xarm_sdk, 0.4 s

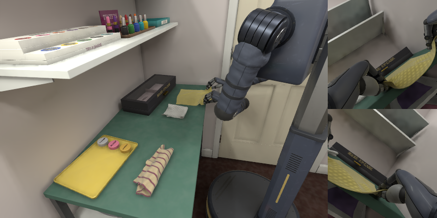R 521 -248 484, 65 46 -60, 49 35 80, 0, tips 14 44 125, 23 51 126, 3 50 126, -12 47 122, -28 49 109. L 419 -71 485, 76 16 -63, -61 -13 -78, 0, tips 14 -38 126, 20 -51 126, 4 -49 125, -13 -47 122, -28 -49 110. Base. Camera -128 812 1021, 64 -59 -50, -70 -71 -6
right.set_servo_cartesian([520.9, -248.1, 483.9, 126.8, 0.0, 125.4])
right.set_gripper_position(0)
right.move_thumb(13.9, 44.1, 125.1)
right.move_index(23.2, 51.2, 125.9)
right.move_middle(2.7, 50.1, 126.0)
right.move_ring(-12.2, 46.9, 121.9)
right.move_little(-27.8, 48.7, 109.3)
left.set_servo_cartesian([419.5, -71.4, 484.7, -128.9, 0.1, -78.0])
left.set_gripper_position(0)
left.move_thumb(14.1, -37.9, 126.0)
left.move_index(20.2, -50.7, 125.5)
left.move_middle(4.2, -49.3, 125.2)
left.move_ring(-12.8, -47.3, 122.0)
left.move_little(-27.6, -49.1, 109.6)
base.move(0.0, 0.0, 0.0)

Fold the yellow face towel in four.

right.set_servo_cartesian([535.7, -229.7, 522.4, 130.8, 0.1, 123.2])
right.move_thumb(18.2, 71.9, 112.7)
right.move_index(19.2, 33.5, 117.9)
right.move_middle(4.4, 41.0, 121.3)
right.move_ring(-12.2, 47.3, 121.9)
right.move_little(-27.8, 49.1, 109.3)
left.set_servo_cartesian([434.5, -52.8, 522.3, -132.7, 0.0, -78.3])
left.move_thumb(17.9, -70.9, 112.1)
left.move_index(19.4, -34.5, 118.6)
left.move_middle(4.6, -43.4, 122.1)
left.move_ring(-12.8, -47.4, 122.0)
left.move_little(-27.7, -49.4, 109.6)
